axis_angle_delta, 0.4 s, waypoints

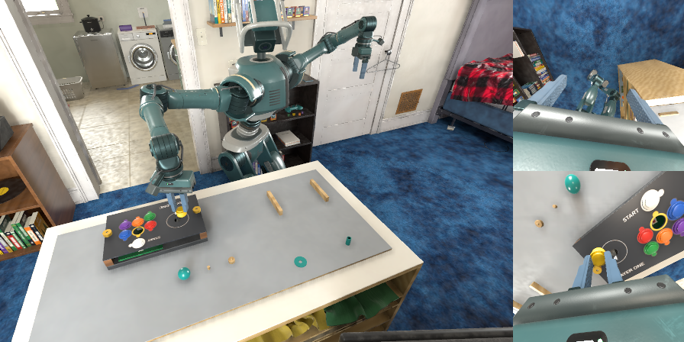R 142 -679 1010, 1 -1 -100, -88 -47 -1, 23. L 370 347 1169, 0 0 -100, 50 -86 0, 110. Base. Camera 662 -1070 1573, -43 69 -58, 85 52 -2

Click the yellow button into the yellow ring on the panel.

right position: -9.1 -6.6 -2.4; rotation: 0.98 -0.18 0.03 0.5; gripper: 0.0
left position: 0.1 0.0 0.1
base: 0.0 0.0 0.0
